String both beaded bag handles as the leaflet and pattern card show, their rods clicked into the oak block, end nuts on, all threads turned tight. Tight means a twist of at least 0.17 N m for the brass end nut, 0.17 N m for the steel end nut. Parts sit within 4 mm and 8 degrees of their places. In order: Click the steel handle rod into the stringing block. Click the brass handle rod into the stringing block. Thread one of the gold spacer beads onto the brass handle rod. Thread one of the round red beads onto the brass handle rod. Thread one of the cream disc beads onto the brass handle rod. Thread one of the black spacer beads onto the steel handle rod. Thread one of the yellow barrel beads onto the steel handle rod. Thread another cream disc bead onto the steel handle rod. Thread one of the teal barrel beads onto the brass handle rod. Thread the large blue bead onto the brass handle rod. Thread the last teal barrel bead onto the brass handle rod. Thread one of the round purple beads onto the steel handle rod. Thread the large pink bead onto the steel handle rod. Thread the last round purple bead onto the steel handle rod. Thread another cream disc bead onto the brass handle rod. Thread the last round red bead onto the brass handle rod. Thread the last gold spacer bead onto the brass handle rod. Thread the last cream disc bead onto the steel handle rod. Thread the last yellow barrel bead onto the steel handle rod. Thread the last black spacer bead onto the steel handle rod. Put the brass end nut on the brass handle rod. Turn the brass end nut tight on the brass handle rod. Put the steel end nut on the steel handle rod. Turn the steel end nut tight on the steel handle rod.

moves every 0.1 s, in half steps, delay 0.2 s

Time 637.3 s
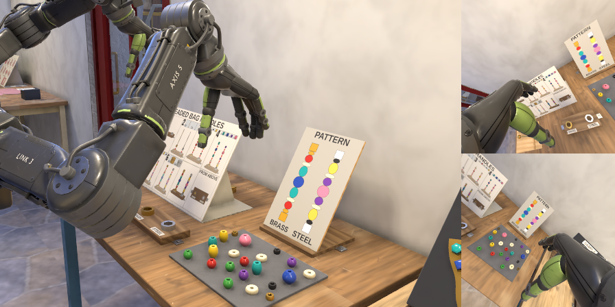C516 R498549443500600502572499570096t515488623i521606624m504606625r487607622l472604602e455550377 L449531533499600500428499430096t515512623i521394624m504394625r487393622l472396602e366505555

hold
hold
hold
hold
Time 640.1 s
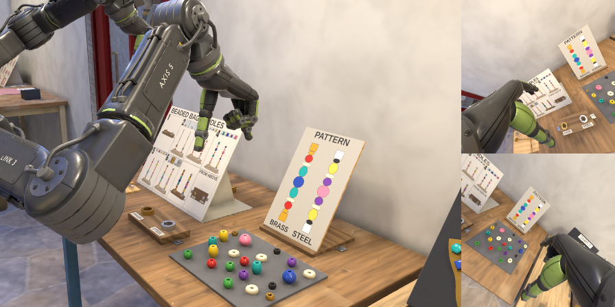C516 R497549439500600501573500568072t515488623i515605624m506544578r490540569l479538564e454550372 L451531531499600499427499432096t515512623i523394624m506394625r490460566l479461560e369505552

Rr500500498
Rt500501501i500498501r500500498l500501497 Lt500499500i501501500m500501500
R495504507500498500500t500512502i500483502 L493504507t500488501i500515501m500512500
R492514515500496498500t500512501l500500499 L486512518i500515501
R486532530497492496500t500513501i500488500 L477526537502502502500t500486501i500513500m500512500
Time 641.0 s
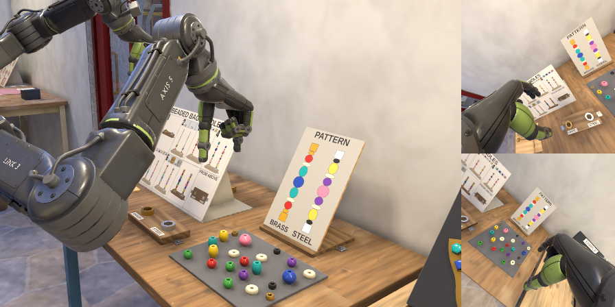C516 R495557446502600499569500573046t515504626i515586625m506543574r490540566l479539560e454553373 L446538539498600501426499432069t515496625i523413625m506410625r490460566l479461560e364509560

R478570559497482494500t500510500i500495500 L458560576504502503500t500490500i500512500m500512500
R477570557497482494500t500511500i500495500 L456558576504502503500t500491500i500511500m500512500
R478570559497482494500t500511500i500496500 L456558576504502503500t500490500i500505500m500511500
R476572566497480494500t500510500 L456560578504502503500t500491500i500504500m500505500
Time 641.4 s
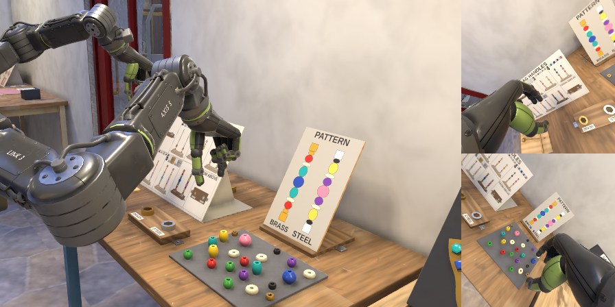C516 R491573459506600496558500582032t515511624i515573625m506543574r490540566l479539560e453548372 L438551556495600505425500434039t515482625i523429626m506426625r490460566l479461560e353517572

R478570565499480492500t500504499i500494499 L458562580505502505500t500496500m500503500e447536529
R478570563499482492500t501516496i502481495m500500498r500501498l500500498 L460560578504502503500i500501500e449530523
R478570561499482494500t500506499i500494499m500501500r500501500l500500499 L459558574504502503500t500493498i500504499m500505499r500499499l500500499
R476570560501480494500t501515496i502489496m500500498r500500498l500501498 L458558576506502503500t500499500i500501500m500501500r500499500
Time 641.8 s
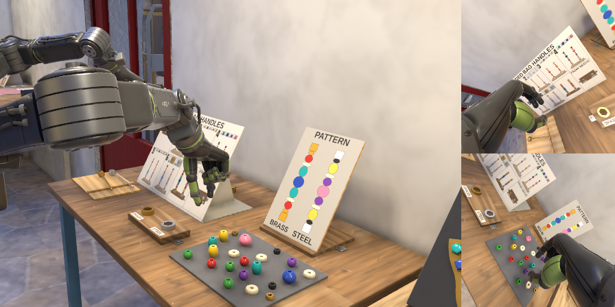C516 R487589472512599493545501589018t515522624i515568625m506543574r490540566l479539560e456524381 L428565574492599508424499435021t515472625i524436626m506435626r490460566l479461560e341526580

R476570562501480492500t499494502i498512503m500500501r500500501l500500501 L456558578506502503500t500499500
R476568562499482492500 L456560578504502503500i500498500r500500501
R478568559499482494500i498511503 L458560578504502503500l500500501
R482554549501486494500 L458560576504502503500e458528506
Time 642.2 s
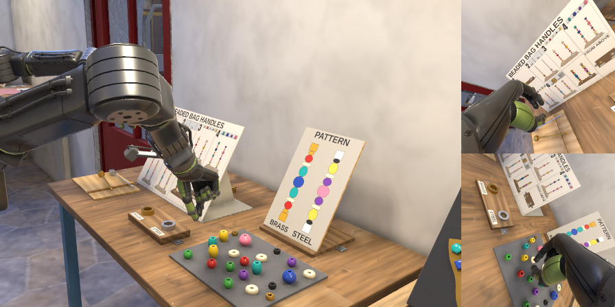C516 R481607488518598494530500595007t515531623i516562624m506543573r490540565l478539559e467522404 L418580593489599513423500436017t515470624i524438625m506437625r490460566l478461559e326536585

R490534532501490496500i500501500e516518544 L457558574506502503500e462524503
R494516515e506502529 L457556574506502503500e468526502
R497504506502498498500e502500514 L458558576504504503500e472526502
Re501502504 L458560576504502503500e478526503
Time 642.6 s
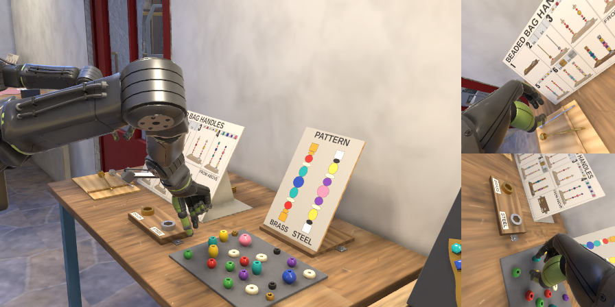C516 R478618496521598495521501598016t515525624i515568626m506543574r490541566l478539559e471526413 L410593608487598516422500437018t515470624i524437625m506437625r490460566l478461560e320541586

L460558576506502501500e482526500
L460560576506502503500e488526500
L459558574506502503500e498522500
L468556561504502501500e502524500
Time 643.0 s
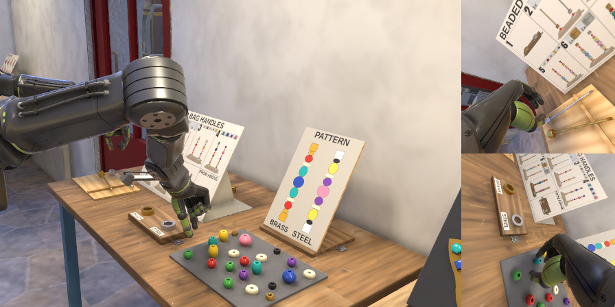C516 R478618497522597496520500598016t515525624i515568626m506543574r490541566l478539559e471526415 L401606626485597519421500439018t515470624i524437625m506437625r490460566l478461560e314546586

L478554543504502501500
L490542519
L498528502
L501512496
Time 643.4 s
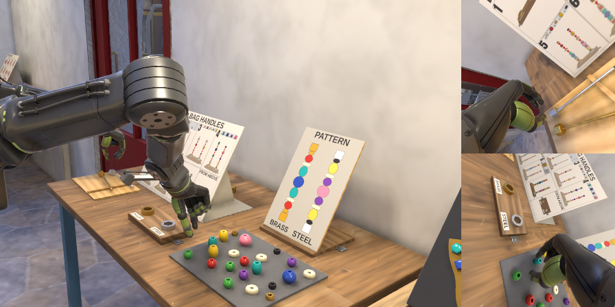C516 R478619498522597496520500598016t515525624i515568626m506543574r490541566l478539559e471526415 L393621640482596523420499441018t515470624i524437625m506437625r490460566l478461560e315553586

hold
hold
R500498498
hold
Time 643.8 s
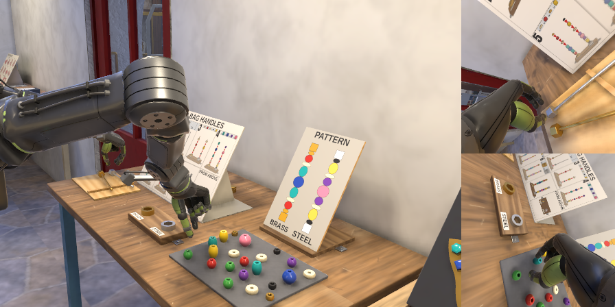C516 R478619497522597496520500598016t515525624i515568626m506543574r490541566l478539559e471526415 L394624640483596523420500440018t515470624i524437625m506437625r490460566l478461560e315554586

R499496496 L499496496
L499494496
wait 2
R500498498 L499498496
L503500492
L506504485
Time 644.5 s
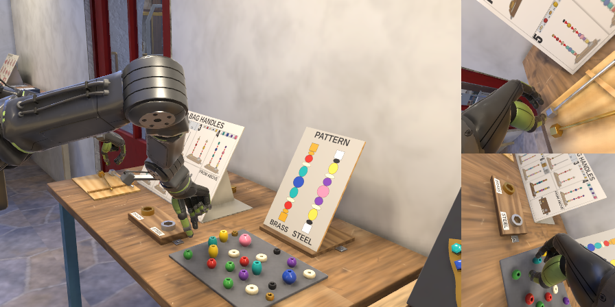C516 R478618497522597496520500598016t515525624i515568626m506543574r490541566l478539559e471526414 L394623640483596523420500441018t515470624i524437625m506437625r490460566l478461560e315553586

L513510474
L518516465500502500500
L514522470
L508526481
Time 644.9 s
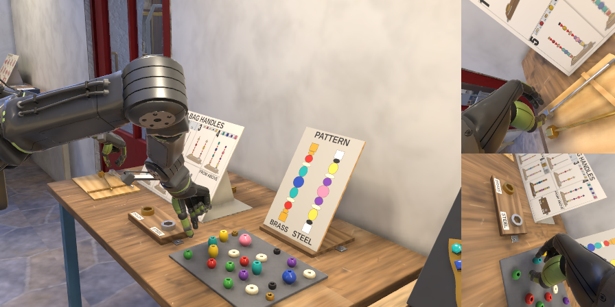C516 R478618497522597496520500598016t515525624i515568626m506543574r490541566l478539559e471526414 L396625636483596523420500441018t515470624i524437625m506437625r490460566l478461560e316555586

L503526490
L499522496
L500514500
L500506500
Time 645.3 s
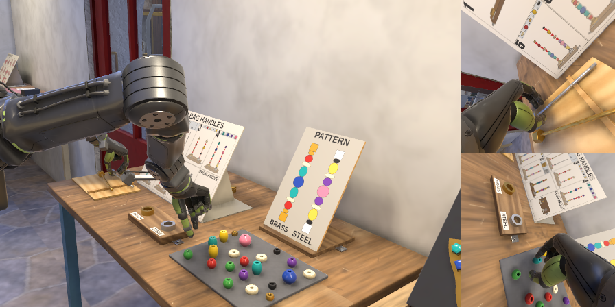C516 R478618497522597496520500598016t515525624i515568626m506543574r490541566l478539559e471526414 L398631632483596523419500441018t515470624i524437625m506437625r490460566l478461560e317557585

L500500498
hold
hold
hold
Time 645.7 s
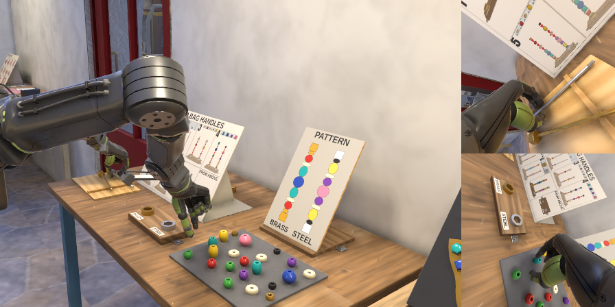C516 R478618497522597496520500598016t515525624i515568626m506543574r490541566l478539559e471526414 L398633632483596523419500441018t515470624i523437625m506437625r490460566l478461560e318558585

Li501500501
Lt500495500i500503501m500505500
Li500504500
Li500506500m500506500
Lt500496500i500507500m500506500
Lt500496500i500506500m500506500
Lt500496500i500507499m500506499
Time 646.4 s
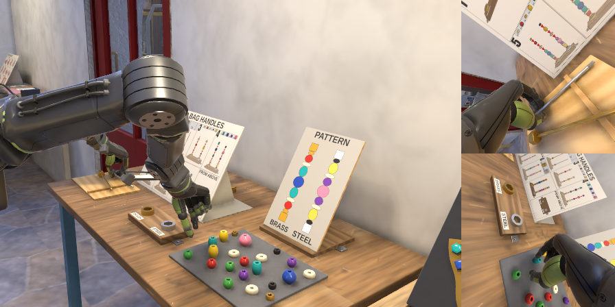C516 R478618497522597496520500598016t515525624i515568626m506543574r490541566l478539559e471526414 L398633632483596523419500441009t515465624i524440626m506442626r490460566l478461560e318558585

Lt500499500i500503499m500502499
Lt500495498i499503499m500503498r500500499l501500499
Lt501490496i499504498m500504497r500500497l501500497
Lt501488496i499505498m500506497
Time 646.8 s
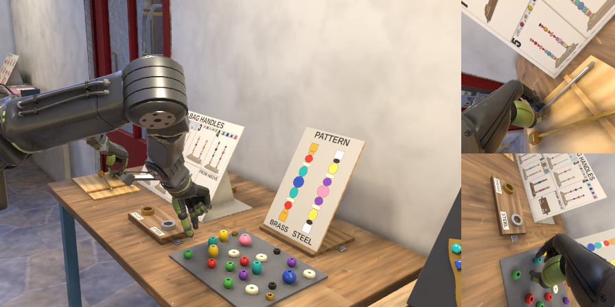C516 R478618497522597496520500598016t515525624i515568626m506543574r490541566l478539559e471526414 L398633632483596524419500441002t515464625i524446626m506446626r490460566l478461560e318558585

Li499506498r500500497l501500497
Lr500500497l501499497
L498494498r500500497
L498488498r500500497l500500498
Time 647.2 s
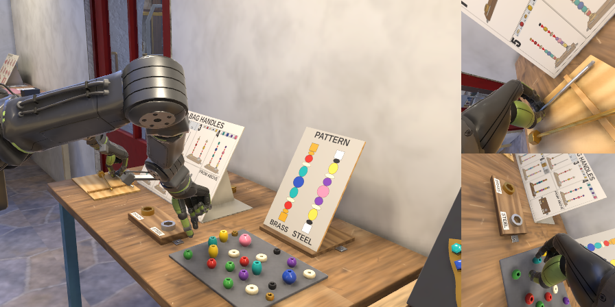C516 R478618497522597496520500598016t515525624i515568626m506543574r490541566l478539559e471526414 L398633632483596523419500441001t515462624i524446626m507446625r490460563l479461557e318558585

L498474498r500500497l500500498e498482502
L500462498t501493497i499504498m499504498l500500498
L505456491498500498500r500499498l500499498
L514458482493500495500t501491497
